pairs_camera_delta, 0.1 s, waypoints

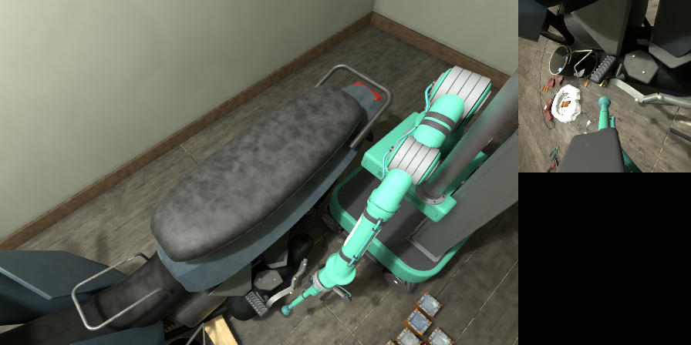R 95 496 1092, -50 67 55, 25 -49 83, 40. Camera 1538, -6 -54 -84

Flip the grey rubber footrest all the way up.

position x=-24 y=+26 z=+16
